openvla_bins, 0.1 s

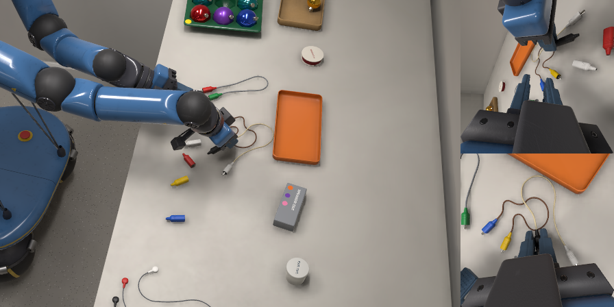R -3 -34 1743, 33 27 90, 60 68 -42, 12. L -86 -119 1743, 86 37 36, -51 72 46, 26. Camera 1398, 7 -61 -79

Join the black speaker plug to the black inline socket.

128 130 132 129 126 126 0 129 128 128 111 112 126 71
